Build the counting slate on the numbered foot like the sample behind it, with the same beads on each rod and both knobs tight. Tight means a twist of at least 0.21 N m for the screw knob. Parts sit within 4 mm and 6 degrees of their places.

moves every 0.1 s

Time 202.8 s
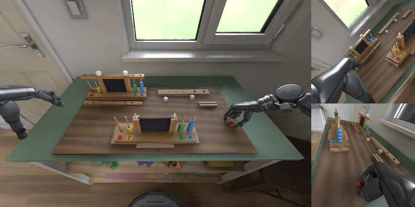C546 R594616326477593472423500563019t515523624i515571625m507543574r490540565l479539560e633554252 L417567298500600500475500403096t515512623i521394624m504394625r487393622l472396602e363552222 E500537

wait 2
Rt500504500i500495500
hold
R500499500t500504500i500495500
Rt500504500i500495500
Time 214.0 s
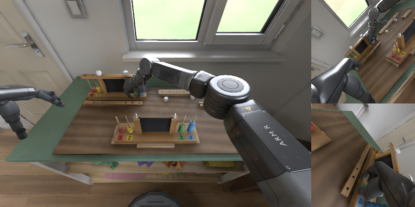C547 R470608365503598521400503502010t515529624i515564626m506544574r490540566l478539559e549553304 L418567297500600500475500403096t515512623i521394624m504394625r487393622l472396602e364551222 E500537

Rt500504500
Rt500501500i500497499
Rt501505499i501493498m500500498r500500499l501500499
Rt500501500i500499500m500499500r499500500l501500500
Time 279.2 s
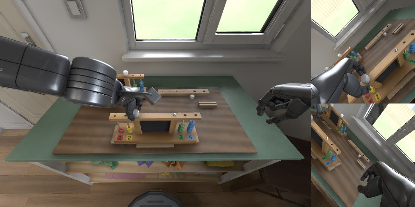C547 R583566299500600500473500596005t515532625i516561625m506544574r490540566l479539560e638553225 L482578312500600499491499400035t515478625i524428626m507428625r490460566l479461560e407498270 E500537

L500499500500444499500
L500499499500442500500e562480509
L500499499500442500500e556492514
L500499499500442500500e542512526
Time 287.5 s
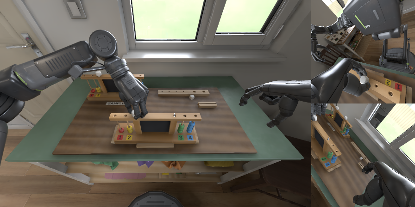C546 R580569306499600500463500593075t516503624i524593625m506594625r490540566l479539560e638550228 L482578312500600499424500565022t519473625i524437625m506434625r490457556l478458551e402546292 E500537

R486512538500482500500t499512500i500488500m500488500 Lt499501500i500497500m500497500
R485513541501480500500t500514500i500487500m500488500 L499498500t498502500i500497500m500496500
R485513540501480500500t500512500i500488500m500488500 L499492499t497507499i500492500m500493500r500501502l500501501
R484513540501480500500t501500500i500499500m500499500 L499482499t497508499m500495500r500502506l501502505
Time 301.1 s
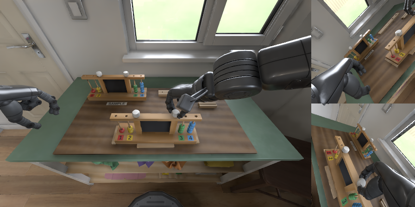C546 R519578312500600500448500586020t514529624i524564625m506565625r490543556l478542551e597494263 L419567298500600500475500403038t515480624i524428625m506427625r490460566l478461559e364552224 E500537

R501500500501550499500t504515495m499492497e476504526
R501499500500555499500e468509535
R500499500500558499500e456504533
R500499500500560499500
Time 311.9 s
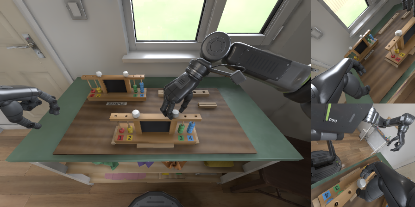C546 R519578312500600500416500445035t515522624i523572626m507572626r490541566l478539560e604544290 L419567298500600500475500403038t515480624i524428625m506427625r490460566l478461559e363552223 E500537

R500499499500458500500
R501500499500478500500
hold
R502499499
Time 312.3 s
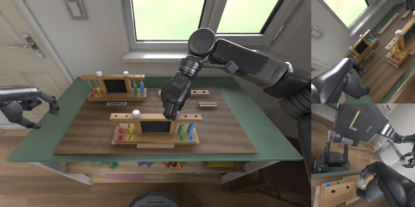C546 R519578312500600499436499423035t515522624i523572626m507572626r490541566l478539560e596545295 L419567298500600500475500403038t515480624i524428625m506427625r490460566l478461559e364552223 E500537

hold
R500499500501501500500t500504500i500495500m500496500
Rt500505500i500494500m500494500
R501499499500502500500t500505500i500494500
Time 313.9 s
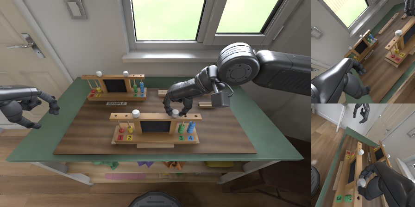C546 R519578312500600499411500546020t514529624i524564626m506564625r490541559l479540554e615533278 L419567298500600500475500403038t515480624i524428625m506427625r490460566l478461559e363552223 E500537

R501499499501546500500r500501497l500500498
R501499499500547500500
R501499499500548500500t504516495r500501498l500501498e476470508
R501499499500552500500
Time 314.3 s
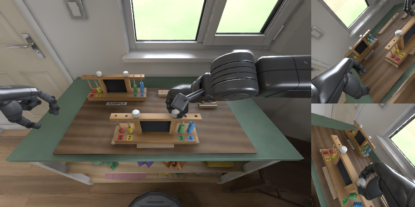C546 R519578312500600499456501590020t514529624i524564626m506564625r490542557l479541552e610523278 L419567298500600500475500403038t515480624i524428625m506427625r490460566l478461559e363552223 E500537

R501499499500556500500
R501499500500557500500t504516495r500501499l500501499e446469519
R501499500500558499500e440468516
R501499499500558499500e440470511
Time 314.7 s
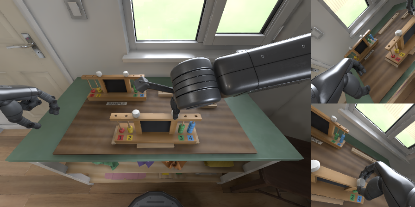C546 R519578312500600499522501598020t515528624i524564626m506564625r490542556l478542551e591511285 L419567298500600500475500403038t515480624i524428625m506427625r490460566l478461559e364552223 E500537

R501499499500558500500
R501499499500558500500e447483505
R501499500500558500500e451485501
R501499500500557500500
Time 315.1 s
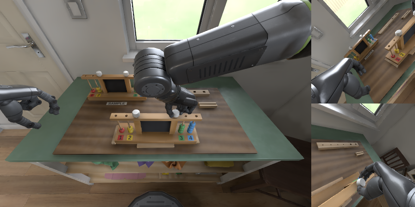C546 R519578312500600499585501553020t515528624i524563626m506563625r490542556l478542551e570503287 L419567298500600500475500403038t515480624i524428625m506427625r490460566l478461559e364552224 E500537

R501499499500554500500e464491498
R501499499500535500500
R501498499501515500500
hold
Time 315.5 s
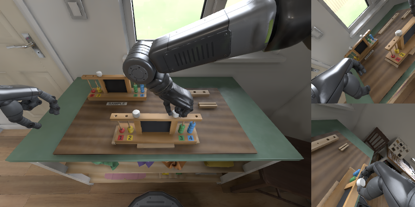C546 R519578312500600500600500504020t515528624i524563626m506563625r490542556l478542551e561501286 L419567298500600500475500403038t515480624i524428625m506427625r490460566l478461559e364552224 E500537

R501499499500500500500
hold
hold
R501499500500499500500t502509498i499495499m500496499
R502499500500498500500t500499500i500499500m500499500
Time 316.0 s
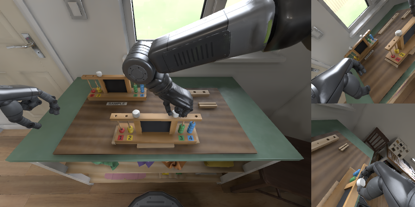C546 R519578312500600500600500505020t515528624i524563626m506564625r490542556l478542551e561501287 L419567298500600500475500403038t515480624i524428625m506427625r490460566l478461559e364552224 E500537

R502499500500498500500i500501500m500501500
R501499500500498500500t500499500i500502500m500502500
R501499499500498500500t500499500i500503500m500503500
R501499499500494500500t500498500i500503500m500503500
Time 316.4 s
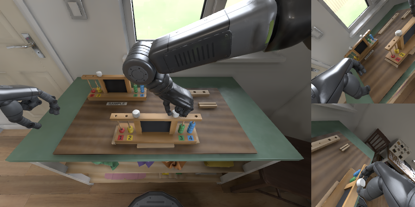C546 R519578312500600500600500508026t514525624i524566626m506566626r490542556l478542551e561501287 L419567298500600500475500403038t515480624i524428625m506427625r490460566l478461559e364552224 E500537

R501499499500477501500t501494500i500507500m500506500r500500503l500499503e509495495
R501499499500458501500r500499503
R501499499500445500500t500498500r500498507l501498506
R501499499500443500500l500499504e538499491
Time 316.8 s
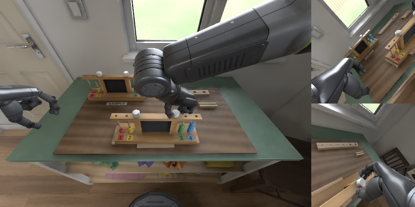C546 R519578313500600499579500561036t515521624i524572626m506572626r490541561l478540555e569500285 L419567298500600500475500403038t515480624i524428625m506427625r490460566l478461559e364552224 E500537

R501499499500442500500t500501500l500500503
R501499499500443500500r500500502l500500502
R501499499500443501500r500500502e556517489
R501499499500443501500
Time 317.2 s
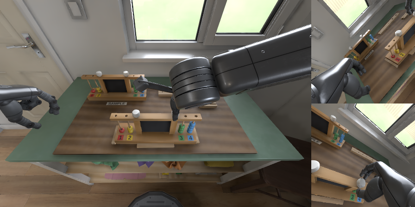C546 R519578312500600499513501599036t515521624i524572626m506572626r490540564l478540558e588504281 L419567298500600500475500403038t515480624i524428625m506427625r490460566l478461559e364552224 E500537

R502499499500444500500r500500502l500500501
R502500499500445500500e550533486
R501499500500449501500
R501499501500452501500l501499501
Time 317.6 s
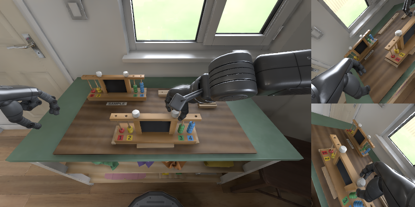C546 R519578312501600499444501583036t515521624i524572626m506572626r490540566l478540559e607515276 L419567298500600500475500403038t515480624i524428625m506427625r490460566l478461559e363552223 E500537

R501499501500454501500
R501499501500455501500
R501500500500455501500e510544512
R501500500500452500500e501552521
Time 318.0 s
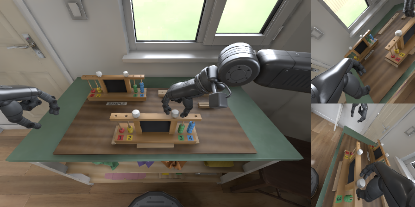C546 R519578312500600500407501535036t515521624i524572626m506572626r490540566l479539559e614528277 L419567298500600500475500403038t515480624i524428625m506427625r490460566l478461559e363552224 E500537

R502501500500448500500
R501499500500444500500
R500499499501443500500
R500499499501443501500
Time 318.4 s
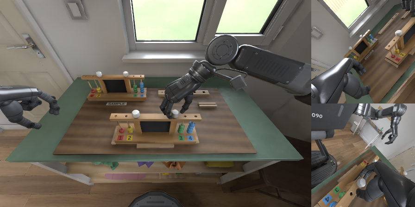C546 R519578312501600500408501462036t515521624i524572626m506572626r490540566l479539559e608542287 L419567298500600500475500403038t515480624i524428625m506427625r490460566l478461559e363552223 E500537

R500500499500443501500e460508529
R501500500500458500500
R501499500500479500500
hold
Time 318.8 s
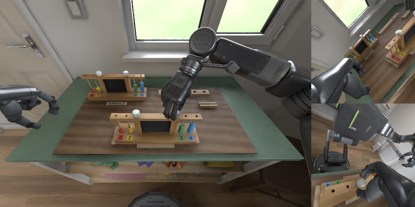C546 R519578312499600500435499424036t515521624i524572626m506572626r490540566l479539559e597544294 L419567298500600500475500403038t515480624i524428625m506427625r490460566l478461559e364552223 E500537

R502499498
R501499498501500499500
Rt500504500i499493500m500495500
R500499500500501500500t500505500i499492500m500494500
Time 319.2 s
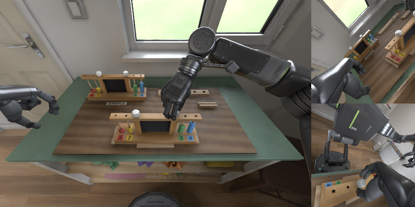C546 R519578312500600500435500424034t515522624i524571626m506571626r490540566l479539559e596544295 L419567298500600500475500403038t515480624i524428625m506427625r490460566l478461559e363552223 E500537

R501500500500502500500t500505500i499492499
R501500499500502500500t500505500i500492499m500494499
R502499498500502500500t500504500i500497499m500494499
R502499499500502500500t500501500i500499500m500497500
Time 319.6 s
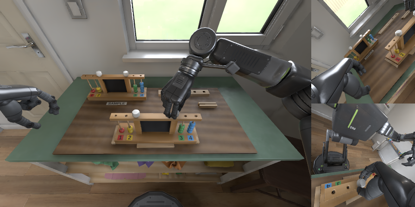C546 R519578312500600500433500426022t515527625i524564626m506564626r490540566l479539559e597544295 L419567298500600500475500403038t515480624i524428625m506427625r490460566l478461559e364552223 E500537

R502499500500509500500t501505499i499497499m500498499
R501499500501527500500t502512497i499493498m500495498r500500497l500500498
R501499499501546500500t502516495i499491497m500492496e534492476
R502499499500556500500t502516495i498490497l501500497
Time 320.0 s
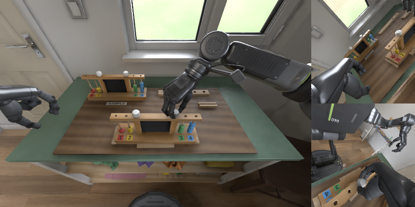C546 R519578312501600501409501459020t515529624i524564625m506565625r490540563l479539558e604544290 L419567298500600500475500403038t515480624i524428625m506427625r490460566l478461559e363552223 E500537

R502499499500557501500r500500497l501501497
R501499499500555501500m499491497e526482473
R501499499501552501500t502514496r500500497l500500498e517471476
R501499499500549500500r500500497l500500498
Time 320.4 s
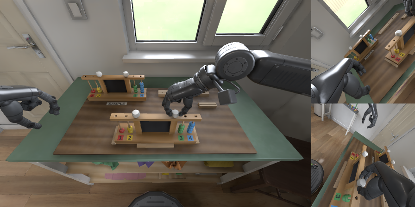C546 R519578312501600500405501531020t515529624i524564626m506564625r491540560l479540555e614536280 L419567298500600500475500403038t515480624i524428625m506427625r490460566l478461559e363552223 E500537

R501499499500548500500
R501499499500547500500m500492497r499501497l500501498
R502499499501547500500e486472501
R502499499500548500500
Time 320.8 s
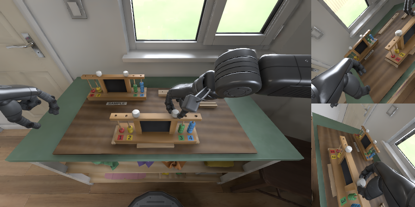C546 R519578312501600499435501576020t515529624i524564626m506564625r490541558l479540553e612526277 L419567298500600500475500403038t515480624i524428625m506427625r490460566l478461559e363552223 E500537

R501499499500552500500r500501499l500501498
R501499499500556500500e454467518
R501499499500558500500
R501499499500558499500r500501499e442468516
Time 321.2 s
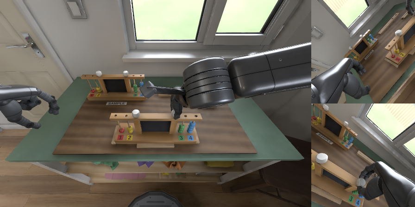C546 R519578312499600499513501599020t516529624i524564626m506564625r490542557l478541551e597514283 L419567298500600500475500403038t515480624i524428625m506427625r490460566l478461559e364552223 E500537

R501499499500558499500e440471512
R502499499500557499500
R502499499500558500500e448483505
R502499499500558500500e452485501
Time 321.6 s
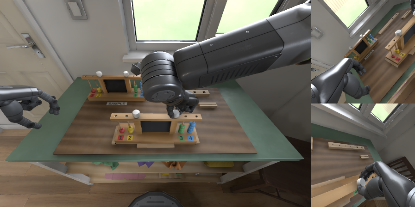C546 R519578312500600499579501561020t516529624i524564625m506563625r490542556l478541551e575505287 L419567298500600500475500403038t515480624i524428625m506427625r490460566l478461559e364552224 E500537

R502499499500557500500
R501499499500553500500t500516495i499491497m500494497r500501500e464492498
R501499499500536500500
hold
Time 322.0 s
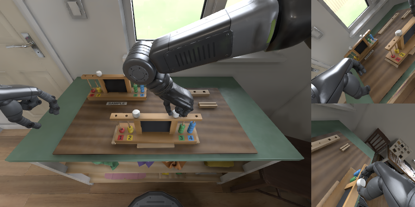C546 R519578312500600500600500505020t515529624i524563625m506564625r490543556l478541551e562501286 L419567298500600500475500403038t515480624i524428625m506427625r490460566l478461559e364552224 E500537

R502499498500503500500
hold
hold
R501499499500499500500t501508498i499496499m500497499
R501499499500498500500t501500500i500500501m500500501
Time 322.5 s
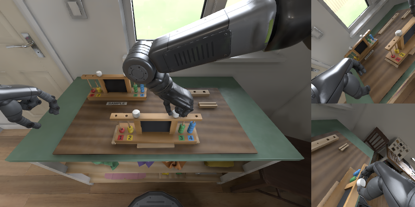C546 R519578312500600500600500504021t514528624i524563625m506564625r490543556l478541551e561501286 L419567298500600500475500403038t515480624i524428625m506427625r490460566l478461559e364552224 E500537

R501499499500497500500t500499500i500501500m500501500
Rt500499500i500502500m500502500e499497498
R501499499500497501500t500498500i500502499m500502499
R501499499500494500500t500498500i500503500m500503500
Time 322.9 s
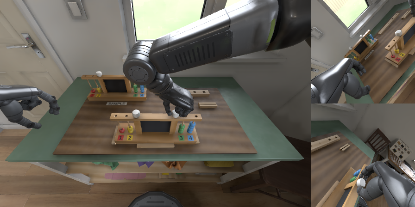C546 R519578312500600500600500508025t515526624i524566625m506566625r490543556l478541551e561501286 L419567298500600500475500403038t515480624i524428625m506427625r490460566l478461559e364552224 E500537

R501499499500477500500t500495500i500506500m500505500r500498503l500500502
R501499499500458500500t500496500m500505500r500497504l500499503
R502499499500445501500m500504500r500498506l501498506e532495491
R502499499500443501500l500499503
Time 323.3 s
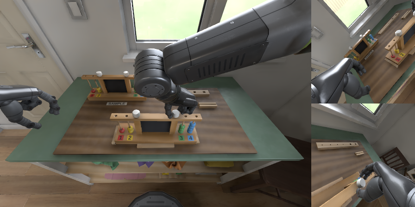C546 R519578313500600499580501561035t515522624i524571625m506571625r490540561l479540555e568500284 L419567298500600500475500403038t515480624i524428625m506427625r490460566l478461559e364552224 E500537

R501498499500442500500r500500503
R500499499500442500500r500500502l500500502e551511490
R500499499500443500500r500500502
R501499499500443501500r500500502e559524487
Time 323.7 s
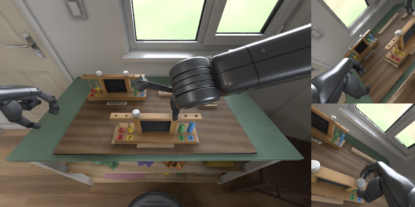C546 R519578312500600499513501599035t515521624i524571625m506572625r490540564l478540557e588503280 L419567298500600500475500403038t515480624i524428625m506427625r490460566l478461559e364552224 E500537

R502499499500444501500r500500502l500500502
R502499499501445501500
R502500500501449500500e540531487
R501500500500452500500
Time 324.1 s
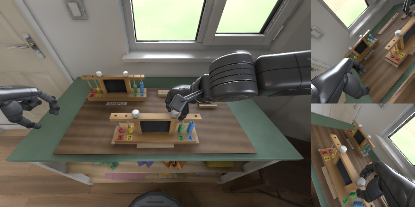C546 R519578312501600500444501583035t515521624i524571625m506572625r490540566l478540559e608515275 L418567298500600500475500403038t515480624i524428625m506427625r490460566l478461559e363552223 E500537

R501499501500454500500l501499501
R500499501500455501500e516534504
R501499500500455501500e510545513
R501500500500452500500e501551521
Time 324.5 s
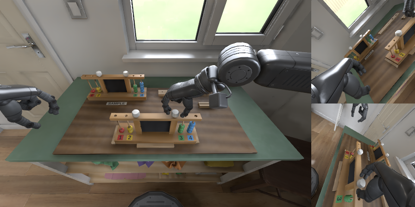C546 R519578312501600500409501542035t515521624i524571625m506572625r490540566l479539560e614528277 L419567298500600500475500403038t515480624i524428625m506427625r490460566l478461559e363552224 E500537

R502500500500449500500
R501500500500445500500
R501499500500443500500
R500499499500442500500
